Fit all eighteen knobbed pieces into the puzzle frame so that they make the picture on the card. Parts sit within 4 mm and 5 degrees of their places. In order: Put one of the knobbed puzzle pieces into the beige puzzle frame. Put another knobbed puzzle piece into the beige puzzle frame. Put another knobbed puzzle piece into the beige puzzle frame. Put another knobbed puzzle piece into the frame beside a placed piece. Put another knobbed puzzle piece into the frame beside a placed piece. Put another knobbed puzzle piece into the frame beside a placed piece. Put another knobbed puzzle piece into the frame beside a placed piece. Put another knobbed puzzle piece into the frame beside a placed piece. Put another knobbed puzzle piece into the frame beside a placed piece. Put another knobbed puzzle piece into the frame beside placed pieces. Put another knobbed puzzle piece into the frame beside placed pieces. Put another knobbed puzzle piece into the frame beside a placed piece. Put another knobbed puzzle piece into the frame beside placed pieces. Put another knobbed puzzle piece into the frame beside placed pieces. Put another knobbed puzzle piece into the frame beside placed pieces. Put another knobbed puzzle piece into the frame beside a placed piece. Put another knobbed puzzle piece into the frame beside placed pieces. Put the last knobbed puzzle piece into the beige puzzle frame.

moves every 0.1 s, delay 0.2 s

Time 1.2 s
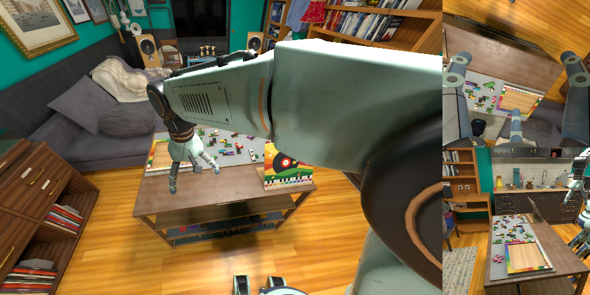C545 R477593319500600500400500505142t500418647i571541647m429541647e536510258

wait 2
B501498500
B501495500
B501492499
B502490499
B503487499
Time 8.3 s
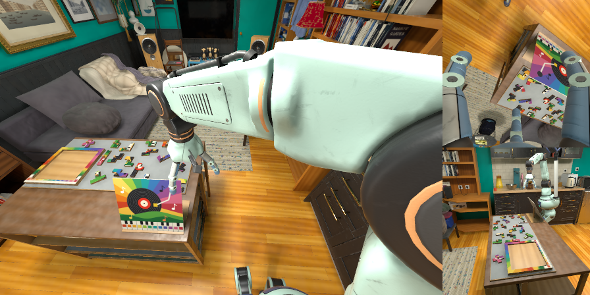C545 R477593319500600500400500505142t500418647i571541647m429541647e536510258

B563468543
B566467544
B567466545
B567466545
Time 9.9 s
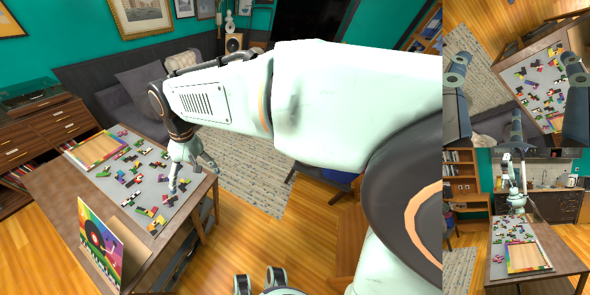C545 R477593319500600500400500505142t500418647i571541647m429541647e535510258

B548475532
B544477530
B540479527
B537481525
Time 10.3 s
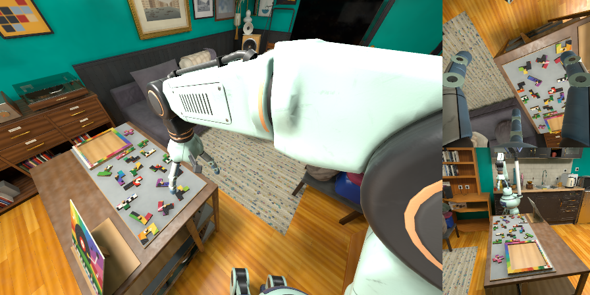C545 R477593319500600500400500505142t500418647i571541647m429541647e535510257

B533482523
B529484520
B525486518
B522489515
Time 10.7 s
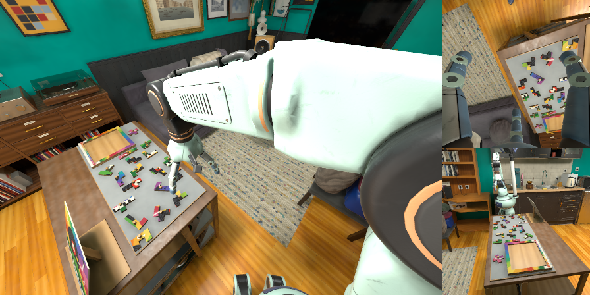C545 R477593319500600500400500505142t500418647i571541647m429541647e536510257

B517491512
B513493509
B509495506
hold
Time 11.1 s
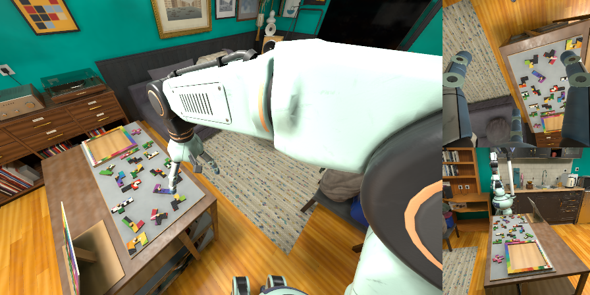C545 R477593319500600500400500505142t500418647i571541647m429541647e535510257

hold
hold
hold
hold
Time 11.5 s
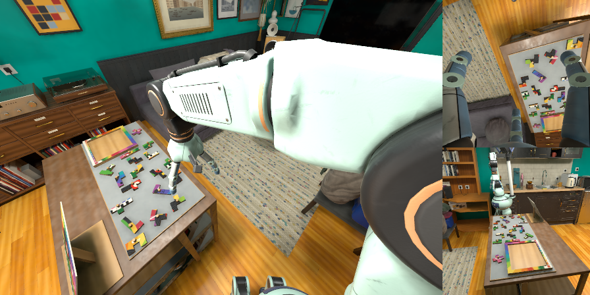C545 R477593319500600500400500505142t500418647i571541647m429541647e536510258

hold
hold
hold
B502498500
B509494500
